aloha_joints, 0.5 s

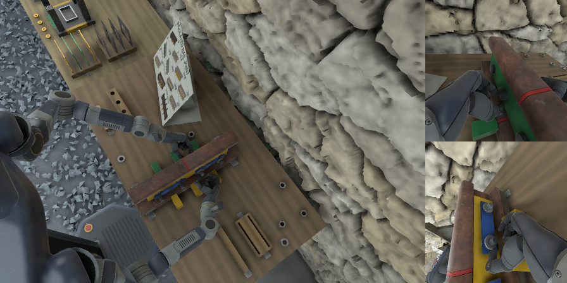R joints 34 22 -43 55 96 -51 15, 555 -54 80, 0 100 -3, 87 -2 -49, 29, tips 16 17 107, 16 77 108, 6 43 74, -10 41 66, -21 39 59. L joints 52 50 -104 80 60 -18 48, 540 57 88, 1 -71 -71, -100 -1 0, 9, tips 15 -30 124, 15 -65 125, 6 -43 74, -10 -40 66, -21 -39 60. Torso joints 669. Base. Camera 321 -341 1286, 27 30 -91, 83 -55 7
[0.914, 0.876, -1.817, 1.402, 1.056, -0.308, 0.836, 0.10, 0.015, -0.030, 0.124, 0.015, -0.065, 0.125, 0.006, -0.043, 0.074, -0.010, -0.040, 0.066, -0.021, -0.039, 0.060, 0.587, 0.385, -0.751, 0.955, 1.674, -0.888, 0.256, 0.30, 0.016, 0.017, 0.107, 0.016, 0.077, 0.108, 0.006, 0.043, 0.074, -0.010, 0.041, 0.066, -0.021, 0.039, 0.059, 0.669, 0.000, 0.000, 0.000]

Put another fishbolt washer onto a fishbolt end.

[0.942, 0.933, -1.863, 1.415, 1.158, -0.279, 0.784, 0.09, 0.015, -0.030, 0.125, 0.015, -0.064, 0.125, 0.006, -0.043, 0.075, -0.010, -0.040, 0.067, -0.021, -0.038, 0.059, 0.638, 0.382, -0.751, 0.987, 1.633, -0.934, 0.291, 0.30, 0.016, 0.017, 0.106, 0.015, 0.077, 0.108, 0.006, 0.043, 0.074, -0.010, 0.041, 0.066, -0.021, 0.040, 0.058, 0.669, 0.000, 0.000, 0.000]
